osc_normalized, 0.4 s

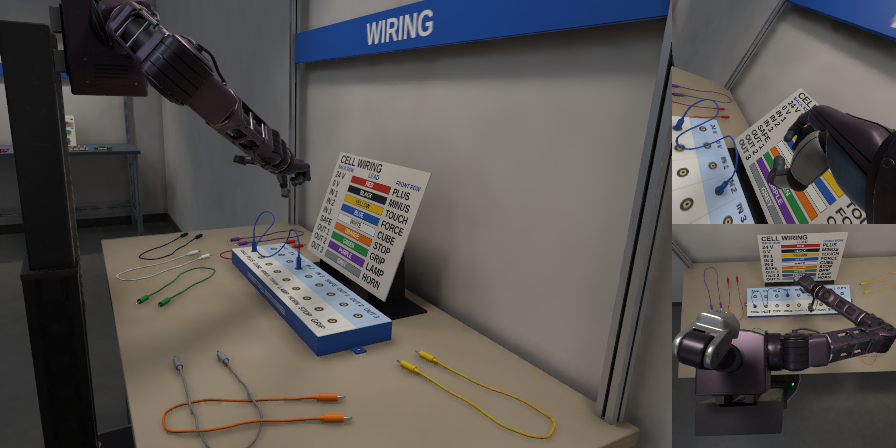R 416 -205 263, 28 31 -91, 71 58 41, 13, tips 14 21 90, 14 57 92, 6 37 62, -8 34 56, -18 33 50. Base. Camera -27 -1281 481, 45 86 -25, 89 -46 3

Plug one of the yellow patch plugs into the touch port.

[0.002, -0.001, -0.003, 0.000, 0.000, 0.000, 0.69, 0.000, 0.000, 0.000, 0.000, 0.000, 0.000, 0.000, 0.000, 0.000, 0.000, 0.000, 0.000, 0.000, 0.000, 0.000, -0.006, -0.593, -0.001]
